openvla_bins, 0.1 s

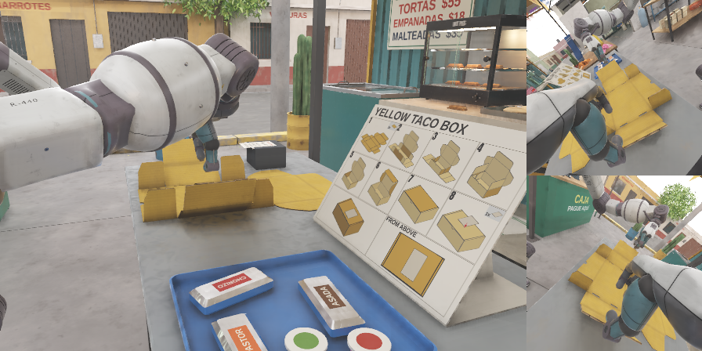R -124 -24 880, -2 93 38, -33 -36 87, 34, tips 23 20 137, 24 94 139, 9 55 93. L -213 -136 1261, 4 98 19, -33 -17 93, 35, tips 23 -20 137, 23 -95 140, 9 -54 93. Base. Camera 374, 0 -96 -28

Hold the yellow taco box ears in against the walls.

113 122 128 126 129 127 79 127 126 133 128 129 131 128 128 128 141 122 124 131 128 129 81 128 130 132 127 125 133 128 128 128 128 128 128
